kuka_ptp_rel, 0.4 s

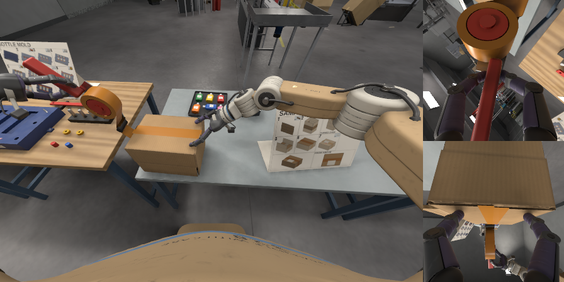R joints 84 13 -96 74 -35 14 -19, 469 67 212, 8 75 -65, -99 10 0, 104, tips 0 -60 146, 0 61 146. L joints 120 83 -116 86 -33 33 39, 511 462 377, 71 -55 -45, 7 68 -73, 16, tips 0 16 146, 0 -16 146. Torso joints 534. Base. Head 0 52. Camera 93 3 637, 61 0 -79, 0 -100 0

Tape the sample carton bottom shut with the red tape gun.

R: PTP_REL {A1 0.38, A2 0.16, A3 0.24, A4 0.44, A5 -0.33, A6 -0.04, A7 0.36}
R: GRIP(101.0)
L: PTP_REL {A1 10.23, A2 -6.94, A3 7.61, A4 0.83, A5 -17.95, A6 -5.45, A7 0.19}
L: GRIP(0.6)
